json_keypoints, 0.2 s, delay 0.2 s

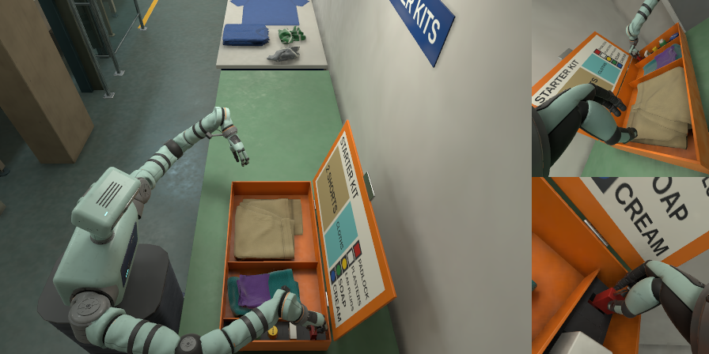R 752 -198 86, 5 -9 -99, 99 -9 6, 13, tips 10 26 104, 17 50 106, 3 52 105. L 490 419 242, 16 -20 -97, -62 74 -26, 32, tips 13 -17 104, 18 -62 105, 3 -62 105. Base. Camera 587 -566 1238, 1 67 -74, 100 0 0
{"right": {"points": [745.7, -187.3, 205.4, 736.0, -196.1, 85.0, 768.5, -198.9, 87.0], "thumb": [10.4, 25.7, 104.4], "index": [17.0, 49.8, 106.0], "middle": [2.8, 52.0, 105.1]}, "left": {"points": [470.9, 443.0, 358.1, 473.9, 438.2, 235.4, 506.2, 399.4, 248.8], "thumb": [12.9, -16.9, 104.3], "index": [18.1, -61.7, 105.1], "middle": [3.3, -61.9, 105.4]}, "base": [0.0, 0.0, 0.000]}

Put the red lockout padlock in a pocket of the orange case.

{"right": {"points": [742.6, -186.1, 201.5, 742.3, -195.7, 81.5, 762.4, -196.6, 83.2], "thumb": [13.9, 48.1, 95.9], "index": [16.7, 33.7, 99.3], "middle": [3.7, 45.5, 102.5]}, "left": {"points": [470.8, 443.0, 358.1, 473.8, 438.2, 235.4, 506.1, 399.3, 248.9], "thumb": [12.8, -16.8, 104.4], "middle": [3.4, -62.0, 105.1]}, "base": [0.2, 0.1, 0.000]}
